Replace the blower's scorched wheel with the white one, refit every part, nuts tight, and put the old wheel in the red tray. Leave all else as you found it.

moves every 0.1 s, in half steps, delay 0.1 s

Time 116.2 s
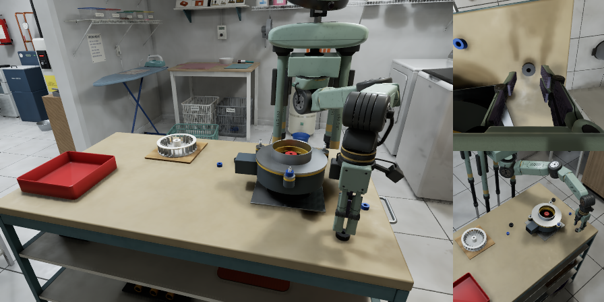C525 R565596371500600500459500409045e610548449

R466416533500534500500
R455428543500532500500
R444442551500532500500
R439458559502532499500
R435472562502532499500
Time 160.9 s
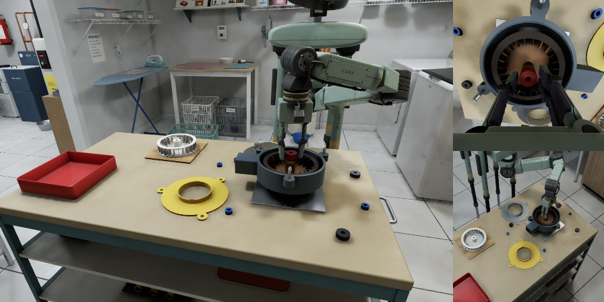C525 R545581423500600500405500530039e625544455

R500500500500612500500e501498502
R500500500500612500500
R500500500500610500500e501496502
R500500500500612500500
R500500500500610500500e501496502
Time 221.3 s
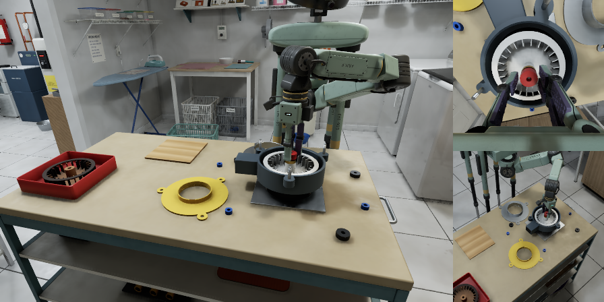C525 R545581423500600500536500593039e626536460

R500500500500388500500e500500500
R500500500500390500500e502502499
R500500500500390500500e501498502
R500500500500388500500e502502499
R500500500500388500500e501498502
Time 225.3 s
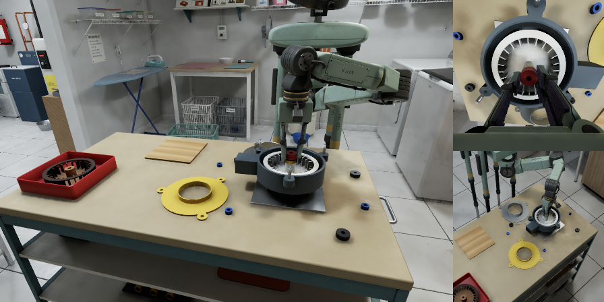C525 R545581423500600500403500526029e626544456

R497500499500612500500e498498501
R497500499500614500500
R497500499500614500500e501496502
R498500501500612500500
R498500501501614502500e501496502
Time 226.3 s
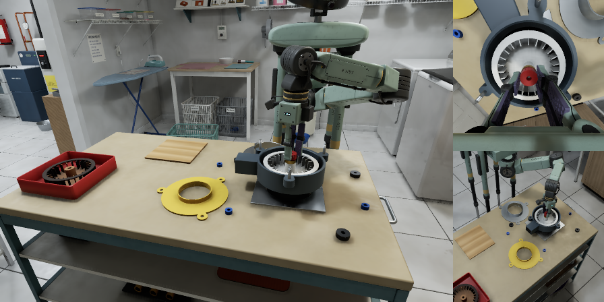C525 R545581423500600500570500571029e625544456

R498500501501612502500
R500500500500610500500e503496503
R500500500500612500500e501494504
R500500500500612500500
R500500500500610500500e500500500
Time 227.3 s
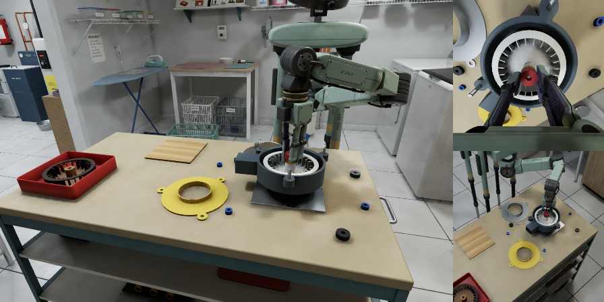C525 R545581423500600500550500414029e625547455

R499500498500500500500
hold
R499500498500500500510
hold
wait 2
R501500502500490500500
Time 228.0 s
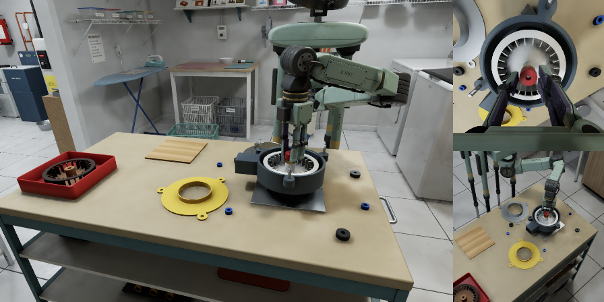C525 R545581423500600500550500414040e625547454

R501500502500450500500
R500500500500410500500
R500500500500390500500
R502500499500388500500
R500500500500388500500
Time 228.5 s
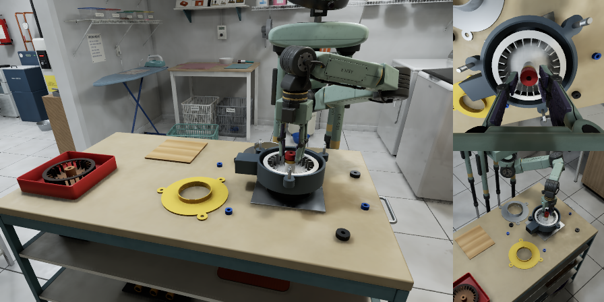C525 R545581423500600500593500464039e626540457

R500500500501390502500e502460520
R500498500498388501500e502478512
R500498500500390500500e501492504
R499500498500390500500e499502498
R502500499500390500500e500500500
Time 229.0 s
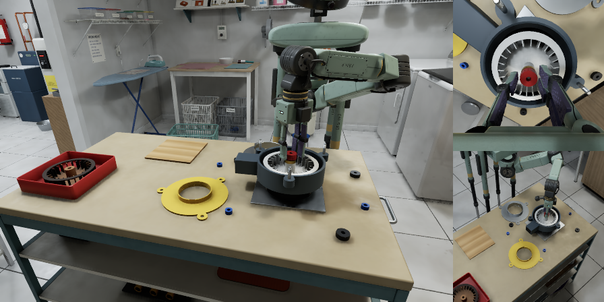C525 R545581423500600500584500554039e626535460

R500500500500390500500e502504499
R500500500500390500500e501498502
R498500501500388500500e502502499
R500500500500390500500e503500501
R500500500500390500500e502504499
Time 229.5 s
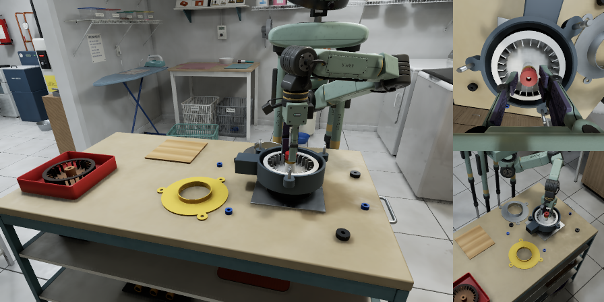C525 R545581423500600500495500600039e626536460

R500500500500390500500e501498502
R500500500500388500500e499502498
R500500500500390500500e500498500
R500500500500392500500e500502500
R500500500500390500500e501498502
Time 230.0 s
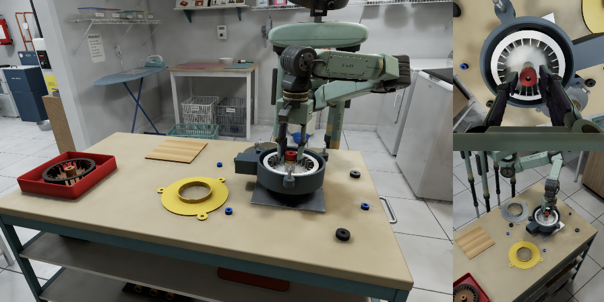C525 R545581423500600500407500537039e626536460

R500500500500388500500e499504498
R500500500500388500500e500498500
R500500500500392500500e499502498
R500500500500390500500e501498502
R500500500500388500500e499504498
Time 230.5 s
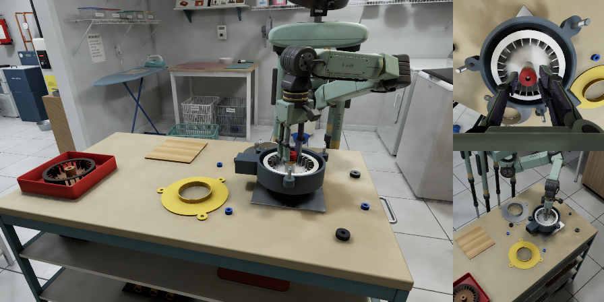C525 R545581423500600500415500447039e626536460

R500500500500400500500e500500500
R500500500500442500500
R500500500500480500500
hold
hold
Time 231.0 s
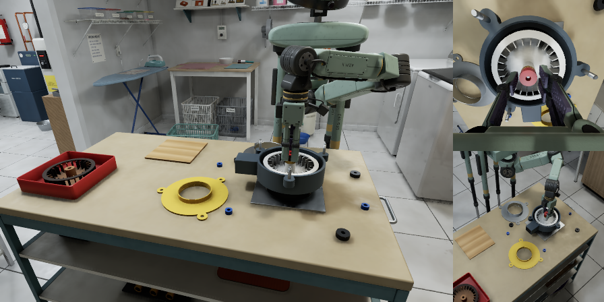C525 R545581423500600500468500405039e626535460

R500500500500500500500
R500500500500500500480
hold
hold
hold
hold
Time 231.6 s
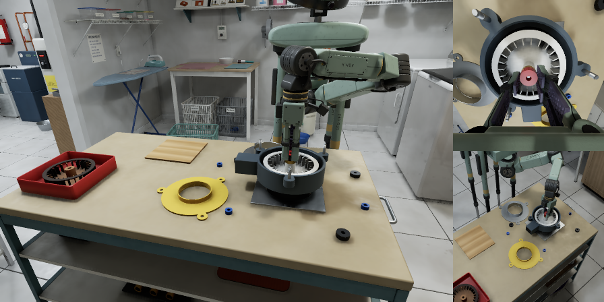C525 R545581423500600500468500405030e626535460

hold
hold
hold
hold
R499500498500528500500
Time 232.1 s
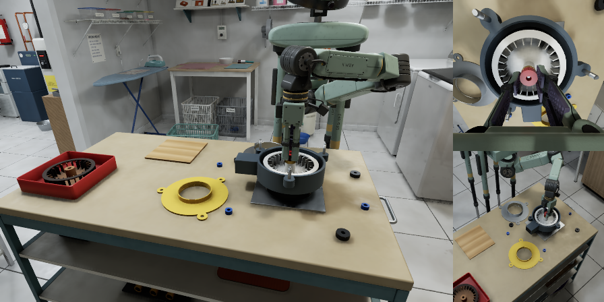C525 R545581423500600500468500405029e626535460

R499500498500574500500
R499500498500604500500e500540481
R499500498500610500500
R499500498500612500500
R497500499501612502500e498518492
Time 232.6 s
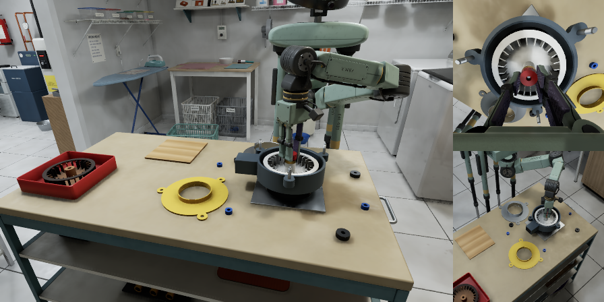C525 R545581423500600500411500454029e626542457

R497500499501612502500e499506498
R497500499498614501500
R497500499498614501500e500498500
R497500499501612502500
R497500499500612500500e501494502
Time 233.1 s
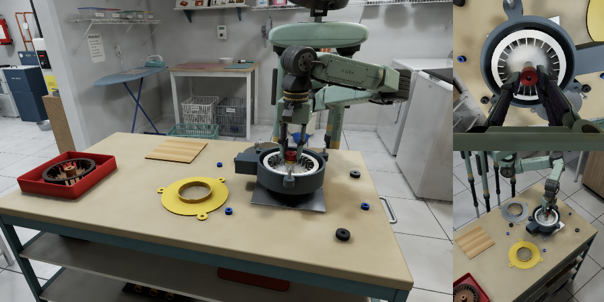C525 R545581423500600500415500553029e626544456

R497500499500614500500
R498500501501610502500e503500501
R498500501501614502500e501494504
R498500501500614500500
R498500501500610500500e500500500
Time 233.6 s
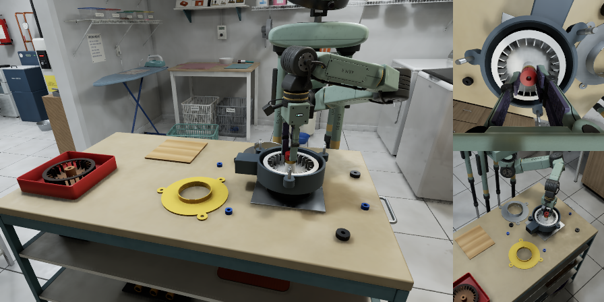C525 R545581423500600500505500600029e626544456

R498500501501612502500
R498500501500610500500e501494502
R498500501500612500500e501494502
R498500501500610500500e501498502
R500500500500610500500e500500500
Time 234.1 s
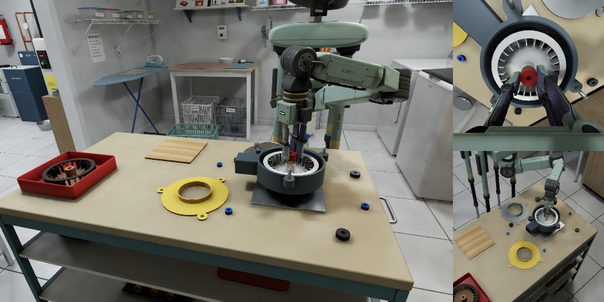C525 R545581423500600500593500537029e626544456

R500500500500612500500
R500500500500610500500e500500500
R500500500500610500500e501496502
R500500500500612500500
R500500500500612500500
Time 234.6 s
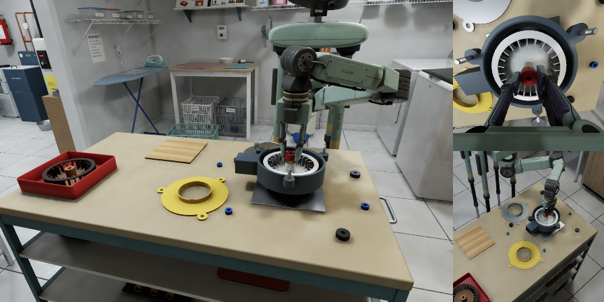C525 R545581423500600500578500438029e625546455

R500500500500582500500
R499500498500538500500
hold
hold
R499500498500498500510
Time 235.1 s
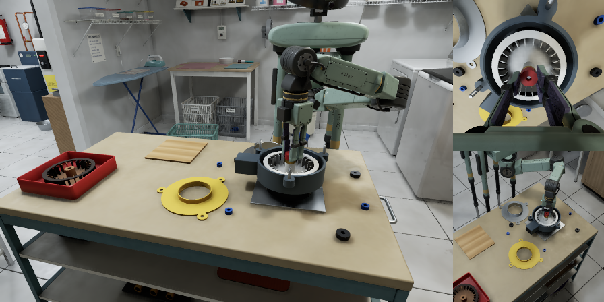C525 R545581423500600500550500413029e625549453

hold
hold
hold
hold
R500500500500472500500
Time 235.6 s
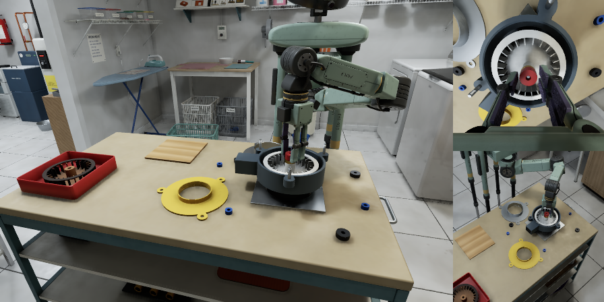C525 R545581423500600500550500414039e625549453

R500500500500426500500
R500500500500396500500
R501500502500390500500
R500500500500390500500e505462517
R502500499500390500500
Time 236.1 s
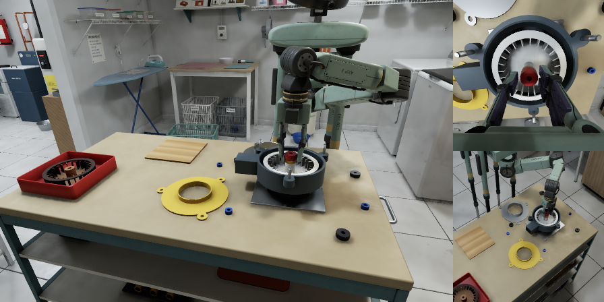C525 R545581423500600500596500473039e626544456

R500498500500388500500
R500500500500390500500
R500500500500390500500e502486508
R500500500501390502500
R500500500501390502500e502504499
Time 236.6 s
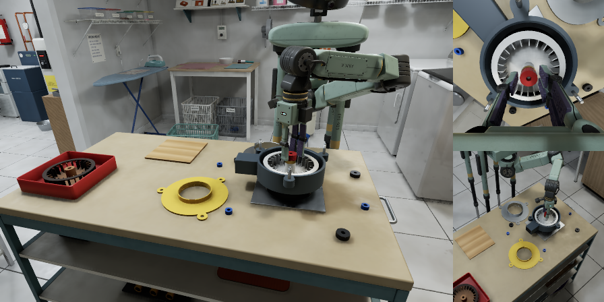C525 R545581423500600500571500570039e626536459

R500500500500390500500e500502500
R500500500500390500500e499506498
R500500500500388500500e501498502
R500500500500388500500e499502498
R500500500500390500500e500496500
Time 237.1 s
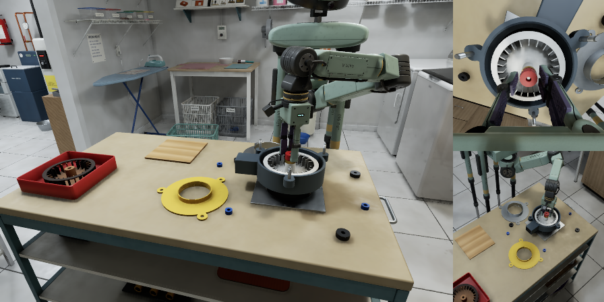C525 R545581423500600500475500597039e626536460

R500500500500388500500e499504498
R500500500500390500500e500498500
R500500500500388500500e499504498
R500500500500390500500e501498502
R500500500500390500500e499504498
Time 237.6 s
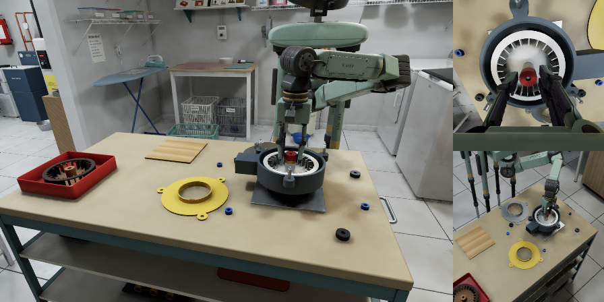C525 R545581423500600500404500527039e626536460

R500500500500388500500e501496502
R500500500500388500500e499504498
R500500500500392500500e501498502
R500500500501392502500e501504497
R500500500500390500500e501496502
